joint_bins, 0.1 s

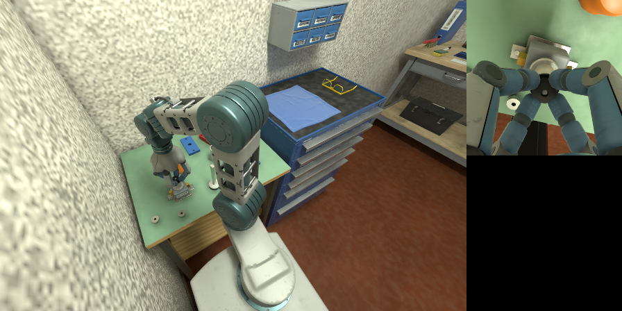R joints 2 -31 -3 126 0 58 143, 472 130 953, 0 0 -100, -41 -91 0, 21, tips 0 -20 157, 20 0 157, 0 20 158, -19 0 157. Torso joints 562. Base. Camera 10 127 1533, 59 -31 -74, -46 -89 0

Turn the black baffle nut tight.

128 128 128 128 128 128 128 44 128 126 128 130 128 128 128 130 128 126 128 128 128 128 128 128
